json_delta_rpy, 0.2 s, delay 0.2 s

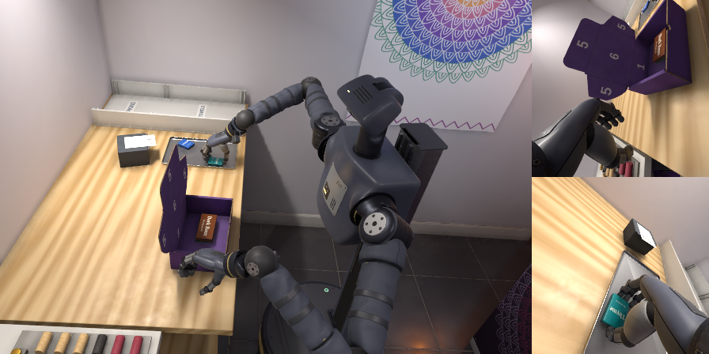R 423 -451 869, 1 0 -100, 96 -28 1, 54, tips 15 11 124, 21 80 126, 4 80 125, -13 75 121, -28 77 109. L 538 201 976, 51 9 -85, -47 86 -19, 45, tips 15 -17 124, 22 -77 125, 4 -77 126, -12 -78 122, -27 -80 109. Base. Camera 565 833 1834, -21 -75 -62, -98 20 9

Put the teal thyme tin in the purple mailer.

{"right": {"position": {"x": 0.1, "y": 0.0, "z": 37.1}, "grip": 0.40}}
